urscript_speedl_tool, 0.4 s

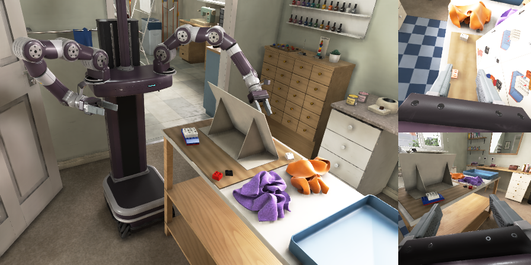R -379 558 1171, 94 7 -32, -30 -21 -93, 94. L 365 605 1310, 32 65 -69, -90 -1 -43, 48. Base. Camera 1549, 3 49 87, 100 -5 0

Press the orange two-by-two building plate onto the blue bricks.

speedl(in_tool([0.000, -0.001, 0.001, 0.00, 0.00, 0.00]), a=5) # right
rq_move(0) # right
speedl(in_tool([-0.069, -0.051, 0.118, 0.01, -0.02, 0.01]), a=5) # left
rq_move(125) # left
set_base([0.000, 0.000, 0.000])
